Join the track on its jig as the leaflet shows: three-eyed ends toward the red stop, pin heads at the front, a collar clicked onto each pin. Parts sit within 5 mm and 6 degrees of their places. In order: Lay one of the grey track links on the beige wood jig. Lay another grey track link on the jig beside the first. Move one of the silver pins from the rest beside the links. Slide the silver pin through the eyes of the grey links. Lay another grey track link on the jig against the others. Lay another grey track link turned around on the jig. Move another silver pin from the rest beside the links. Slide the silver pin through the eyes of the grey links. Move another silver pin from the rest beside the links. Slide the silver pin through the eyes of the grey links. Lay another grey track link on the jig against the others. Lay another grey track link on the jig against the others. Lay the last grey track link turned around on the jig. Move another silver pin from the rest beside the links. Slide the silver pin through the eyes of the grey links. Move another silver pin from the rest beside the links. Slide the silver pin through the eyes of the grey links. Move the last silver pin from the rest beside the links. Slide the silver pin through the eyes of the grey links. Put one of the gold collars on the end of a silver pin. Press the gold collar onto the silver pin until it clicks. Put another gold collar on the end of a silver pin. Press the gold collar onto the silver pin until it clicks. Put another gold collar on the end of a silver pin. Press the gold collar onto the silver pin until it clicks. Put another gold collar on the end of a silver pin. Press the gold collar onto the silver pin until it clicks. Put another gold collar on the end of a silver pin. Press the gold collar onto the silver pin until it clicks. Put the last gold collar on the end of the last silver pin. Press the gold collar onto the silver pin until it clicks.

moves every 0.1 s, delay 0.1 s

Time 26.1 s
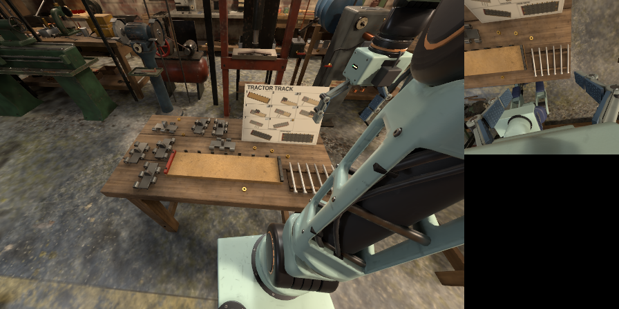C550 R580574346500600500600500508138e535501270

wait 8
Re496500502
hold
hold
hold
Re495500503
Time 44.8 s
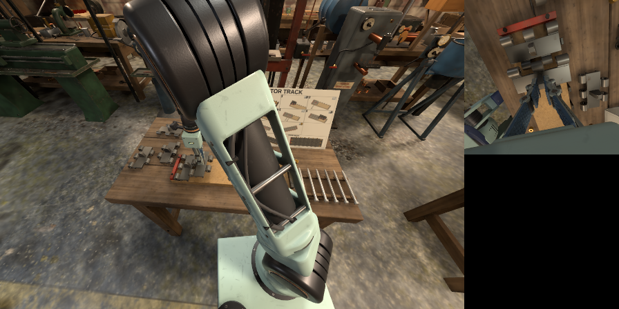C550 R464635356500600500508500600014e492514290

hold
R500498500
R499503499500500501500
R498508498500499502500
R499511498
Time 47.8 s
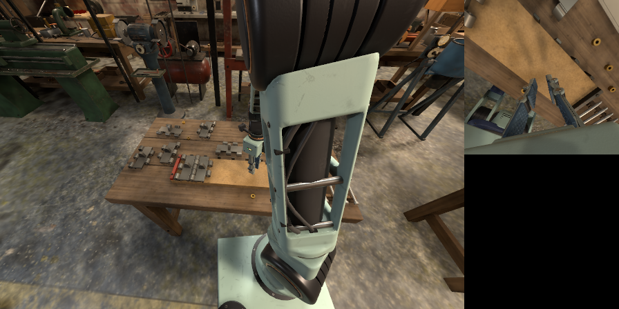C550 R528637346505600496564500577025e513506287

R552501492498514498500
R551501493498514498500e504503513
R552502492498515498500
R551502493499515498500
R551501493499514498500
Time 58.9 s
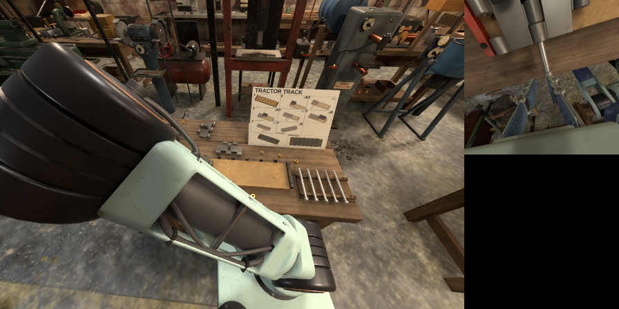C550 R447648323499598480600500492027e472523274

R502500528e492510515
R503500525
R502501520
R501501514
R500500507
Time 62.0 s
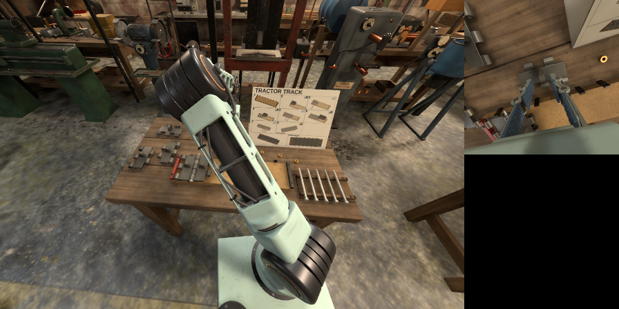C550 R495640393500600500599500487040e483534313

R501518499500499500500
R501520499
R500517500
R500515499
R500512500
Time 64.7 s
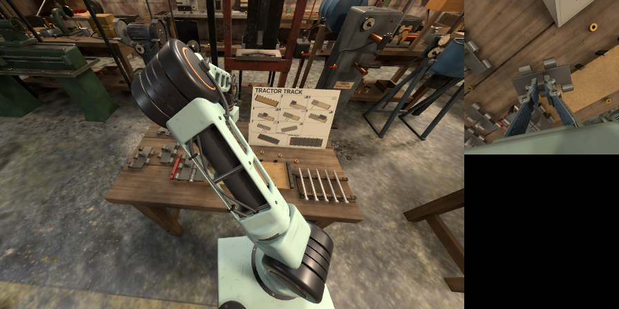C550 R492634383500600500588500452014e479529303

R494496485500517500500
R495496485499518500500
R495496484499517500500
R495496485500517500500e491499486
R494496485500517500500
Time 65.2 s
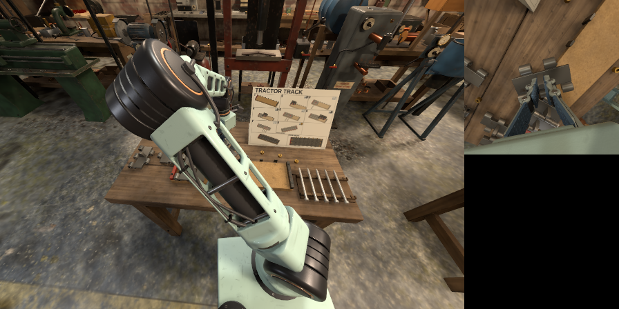C550 R488633374500600500566500425014e475528295

R494497484500517500500
R495497484500517500500
R495496485500517500500
R494497485499517500500
R494497485499517500500
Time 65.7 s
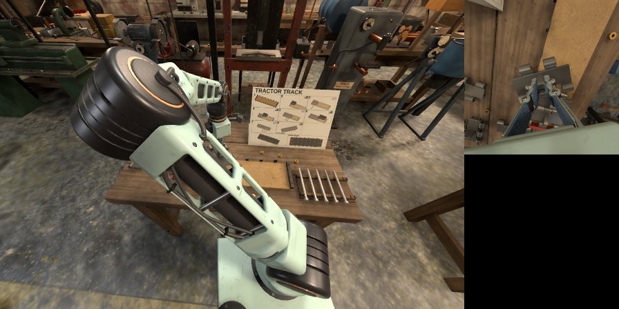C550 R485633366500600500538500407014e471527287

R495497485500517500500
R495497484500518500500
R494498484500517500500e490504484
R494499485500516499500e490506485
R495500487500515499500
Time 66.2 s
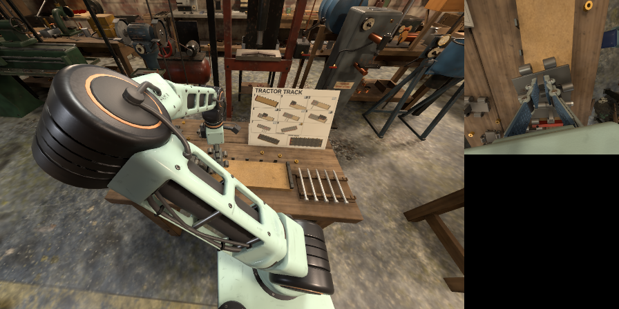C550 R482634358500600500505500400014e467528278

R497501489499512500500
R498502492500508501500
R499500496500504500500
hold
hold
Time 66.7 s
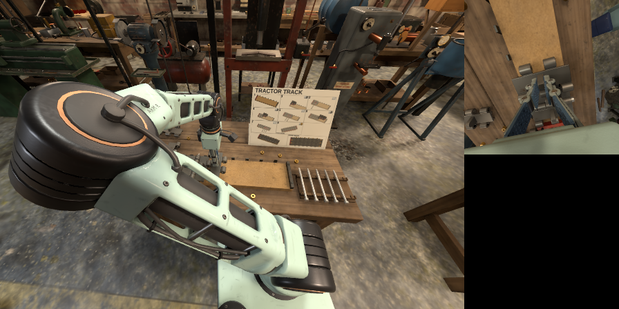C550 R481635354500600500492500400014e465529275

hold
R501504499
R501510499
R501513499
R500511499
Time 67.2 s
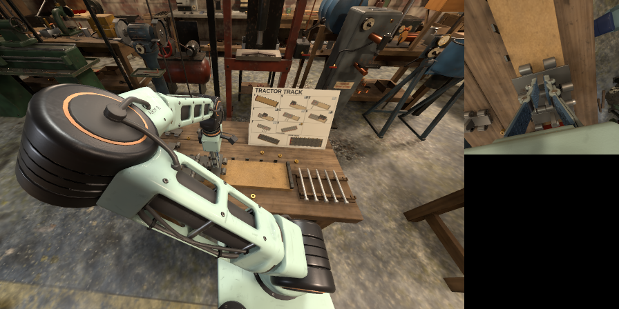C550 R481640354500600500492500400014e464531277

R500510499
R500509499
R501504499
R501499500
hold
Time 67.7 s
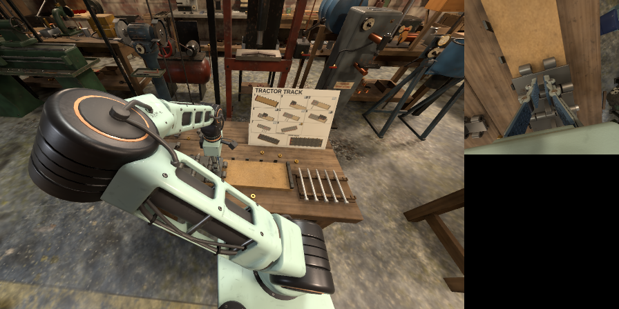C550 R481645354500600500492500400014e464532279

R500498500
hold
R500496500
R500495500
hold
R500496501
R500498501
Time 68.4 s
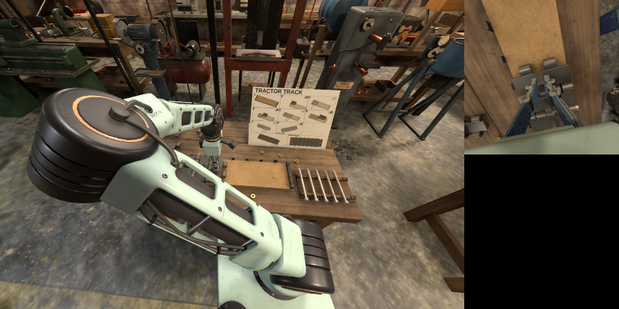C550 R481644354500600500492500400014e464532279

R500500500
hold
hold
R500501499500500500516
hold
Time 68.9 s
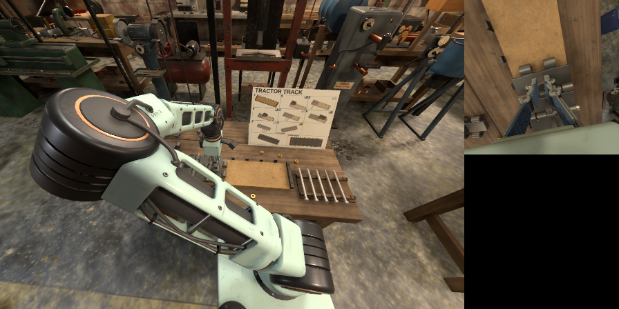C550 R481645354500600500492500400015e463532279

hold
hold
hold
hold
R499492500500500500510e499499495
R498477501e503494490
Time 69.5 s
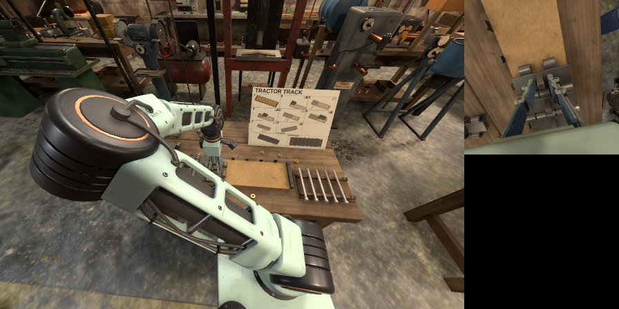C550 R481645354500600500492500400030e463532278

R489470505
R474473512
R461482519
R453494522
R452503523e484524514
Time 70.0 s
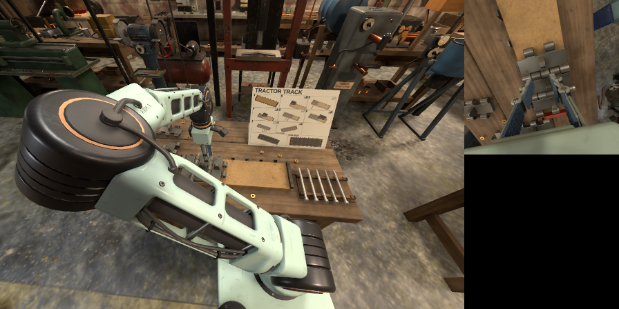C550 R468632360501600500492500400040e462534278

R451506523
R450506523
R450505524501501501500
R451505524
R450505523e494529527
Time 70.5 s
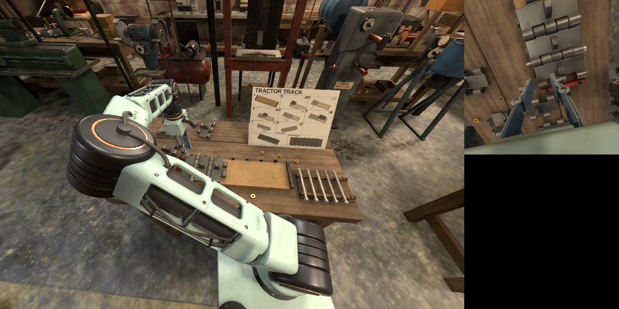C550 R440634373501600500491500400040e455549290

R451505524e497532530
R452507523
R460509519
R472511514
R484509508
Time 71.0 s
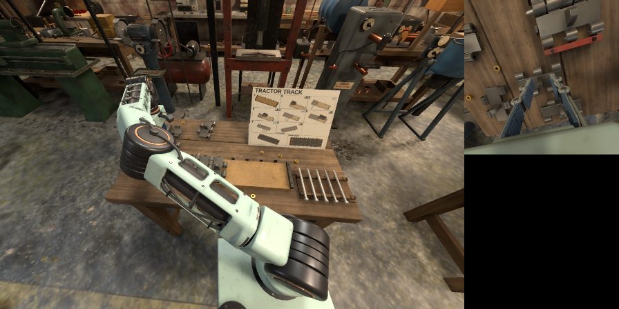C550 R416638384502600500491500400040e457566308

R493505504
hold
hold
hold
R500509500
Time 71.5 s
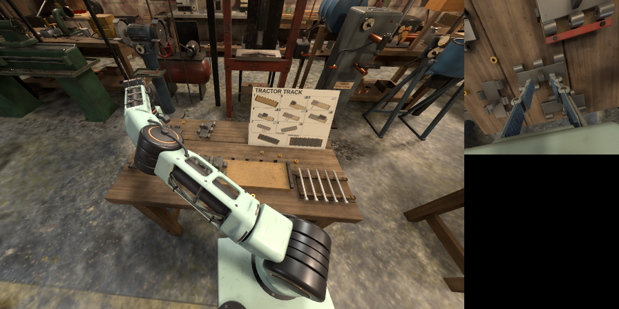C550 R413640386500600500491500400040e457568309

R501518500500501500500
R501520501
R500516501500501500500
R500514500
R500512500
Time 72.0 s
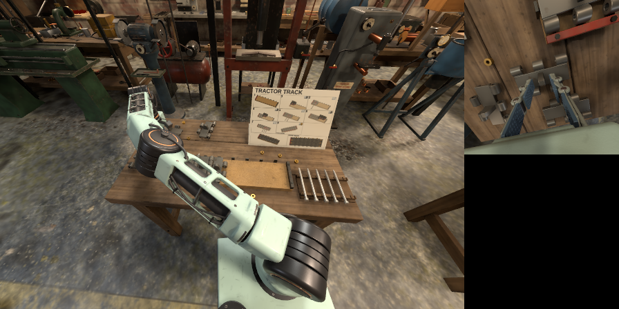C550 R414648386500600500490500401040e456571309

R500507500
hold
hold
R500499500500500500460
hold
hold
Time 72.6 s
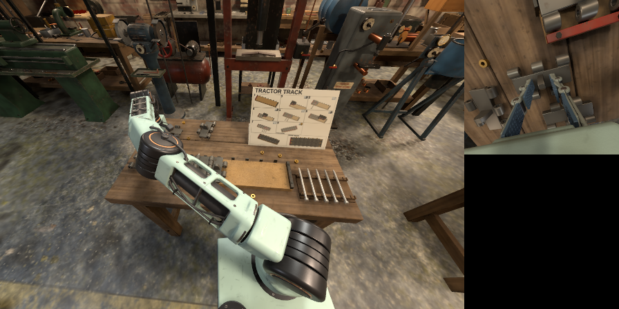C550 R414651386500600500490500401040e456572309

hold
hold
hold
hold
hold
hold
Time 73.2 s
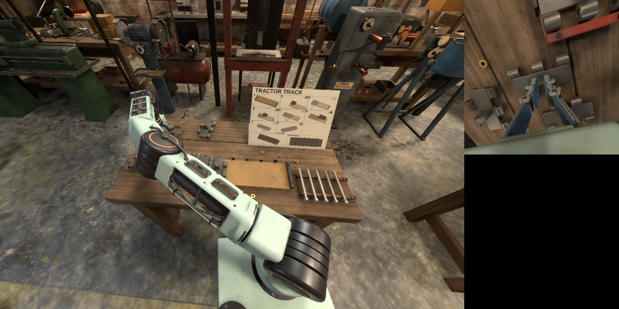C550 R414651386500600500490500401014e456572309

hold
hold
hold
R500485500
R501469500500499500500
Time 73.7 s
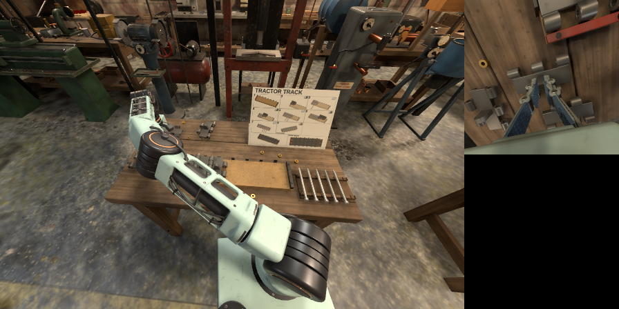C550 R414650385501600499490500401014e456571309

R505454498501494501500e502477495
R511448496500489501500e503474490
R514458493500485500500e502474488
R516473493500483500500
R517484492500482500500
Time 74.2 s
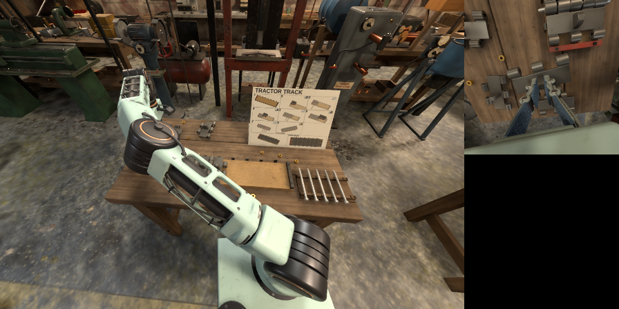C550 R420629383499600500512500401014e457558303

R518487493500482499500
R518490493500481499500
R518492493500481500500
R518494493500482500500
R518495492500482500500
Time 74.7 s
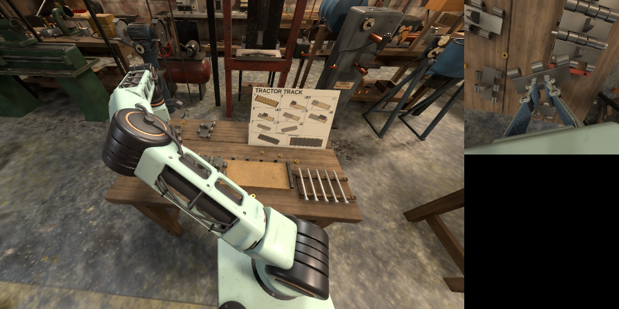C550 R429626380499600500546501411014e459548297

R517497492500482499500
R517497493500482499500
R518497493499482500500e504489493
R518497493499481500500
R518496493500481500500
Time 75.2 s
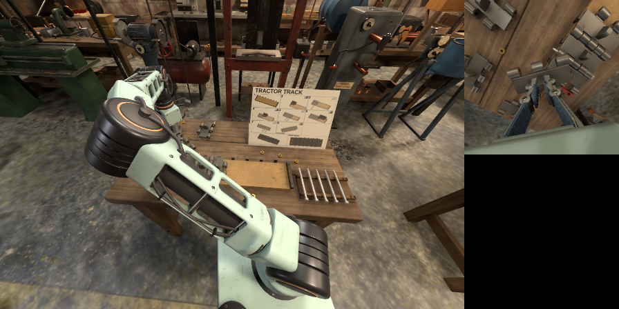C550 R439627376500600500575500434014e461541292

R518496493500482500500
R517497492500482500500
R517497493500482499500
R517497493500482499500
R518497493500482500500
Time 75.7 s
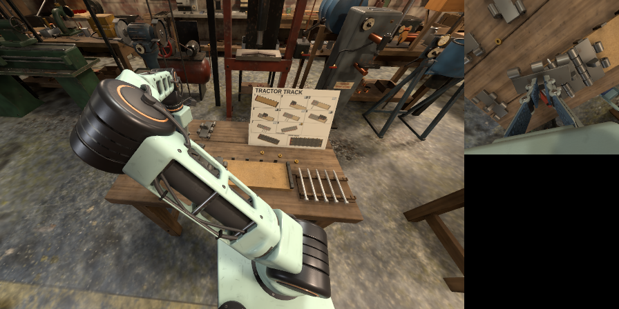C550 R449627372500600500593500464014e466533289

R518497492500482500500
R518497492500482500500e509489496
R517497493500482500500
R517497493500481500500
R518496493499482500500
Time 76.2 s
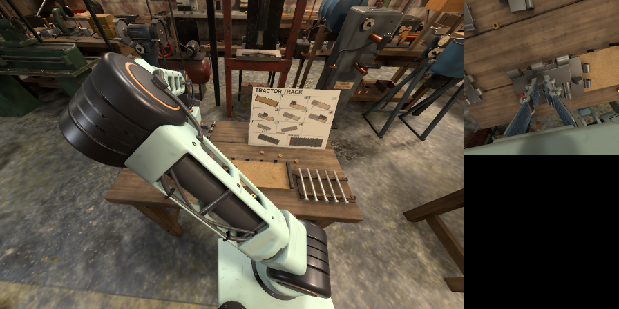C550 R458627368500600501600500500014e472526286

R518497493499482499500
R517497493500482499500
R517497493500482500500
R518497492500482500500
R518497493500482500500e512490497
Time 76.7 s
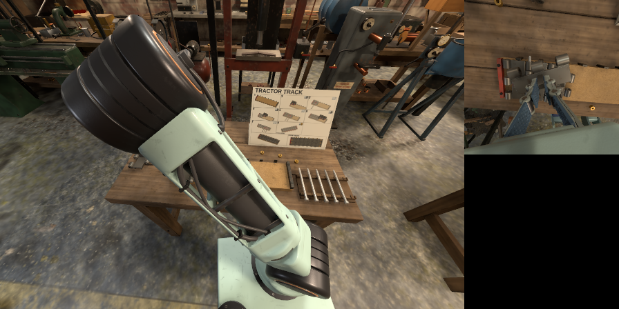C550 R468627365500600500594500535014e480520286

R517497493500482500500
R517497493500482500500
R517497493500482500500
R517497493499482500500
R518497493500482500500
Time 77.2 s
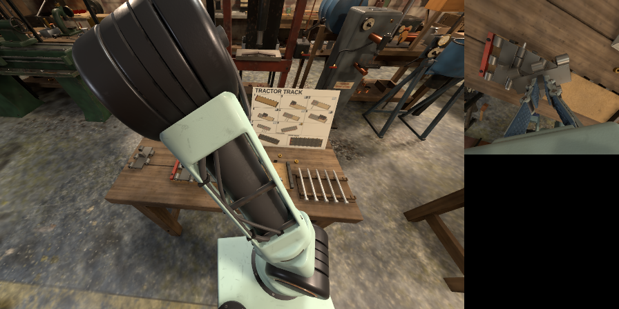C550 R477628361500600500576500565014e488514285

R518498493500482500500
R517497493500482500500
R517497493499482500500
R517498492500481500500
R517499493500482500500e512494497
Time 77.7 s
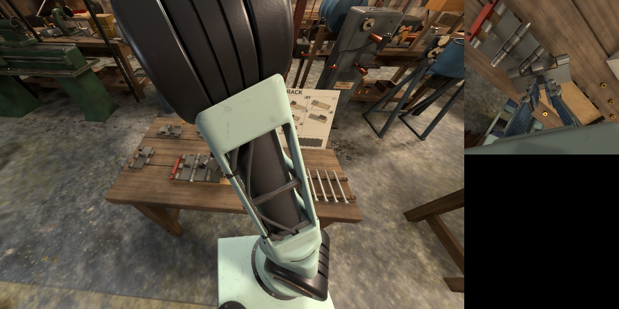C550 R487628357500600500548500588014e497510284

R517500493500482500500
R518501493500482500500
R517504493500482500500
R516507494500483500500
R511511495499488500500
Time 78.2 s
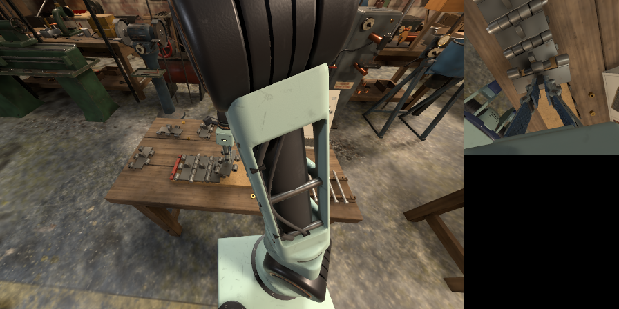C550 R496632354500600500515500599014e503507284

R508512496499493500500
R504507498
R501499499500499500500
hold
hold
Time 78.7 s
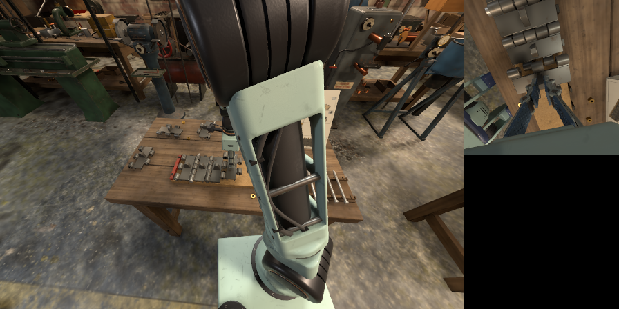C550 R498636353500600500508500600014e502508287

R500504500501500501500
R500510500501500502500
R501512499
R501510500
R500510499
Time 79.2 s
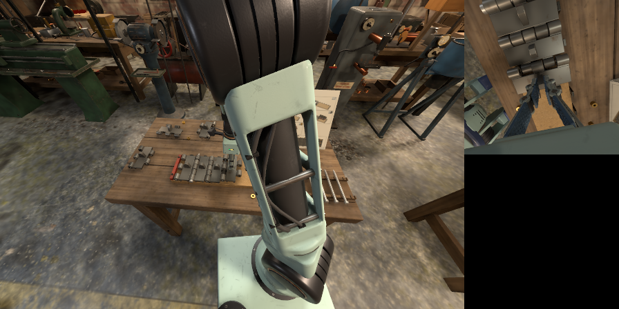C550 R498642353498600500508500600014e501510290

R500508499
R500503499
R500499500
hold
hold
R500500500500500500516
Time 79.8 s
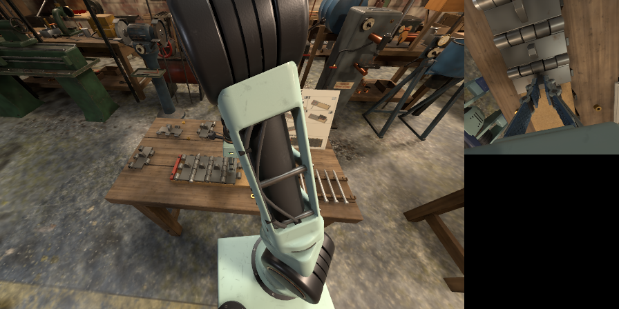C550 R498645353499600501508500600014e500511292

hold
hold
hold
R502493499500500500494e501498495
R505480499500501500500e507493486
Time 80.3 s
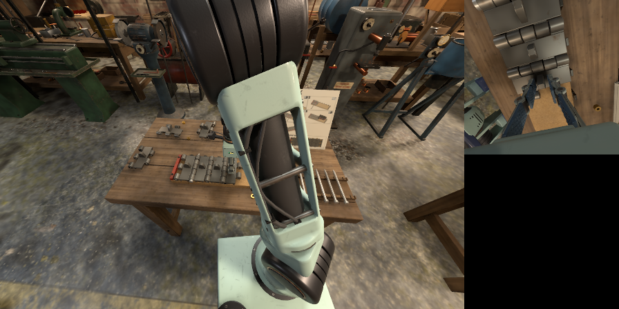C550 R498644353499600501508499600030e500511291

R515476497500506500500
R531484494499512499500
R543493492499516498500
R547499492499518497500
R547501492499518497500
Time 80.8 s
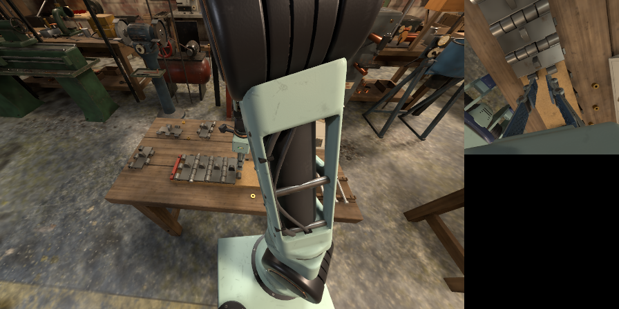C550 R513636350500600500527500596024e508506286

R547502492499518497500e503500505
R546502492498518497500e501502507
R546502492498517497500e503503510
R547501493498517497500e503503512
R547501492498518497500e502504515
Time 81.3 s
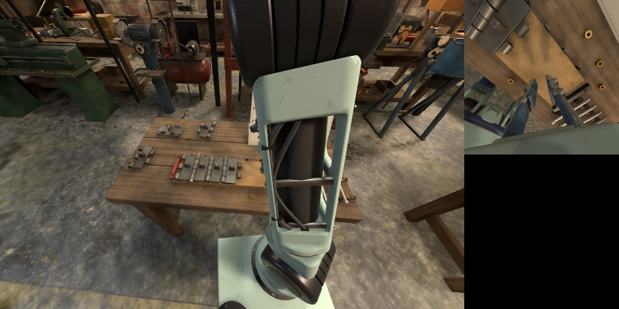C550 R540637345504600497558500581024e511507290

R546502492498518497500e503506518
R547502492498518497500e504507521
R546501492498518498500e505509523
R546501492498517498500e508511525
R547502492498518498500e511512527
